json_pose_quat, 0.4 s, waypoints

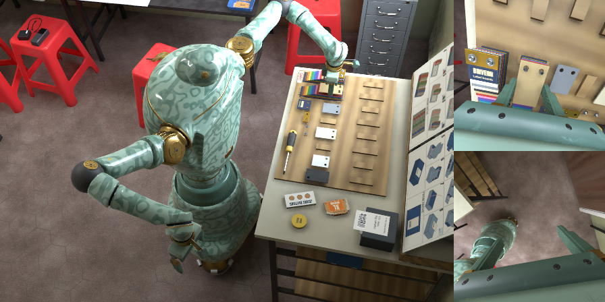R 317 -474 228, 0 0 -100, 0 -100 0, 110. L 366 488 61, -1 0 -100, 29 -96 0, 51. Base. Camera 871 -901 1701, -36 45 -82, 85 51 -9
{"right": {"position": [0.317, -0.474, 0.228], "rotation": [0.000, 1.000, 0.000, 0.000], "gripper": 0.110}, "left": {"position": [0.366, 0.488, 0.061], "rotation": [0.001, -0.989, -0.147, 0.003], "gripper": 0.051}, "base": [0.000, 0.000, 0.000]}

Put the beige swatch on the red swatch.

{"left": {"position": [0.365, 0.488, 0.053], "rotation": [0.001, -0.989, -0.146, -0.001], "gripper": 0.062}}
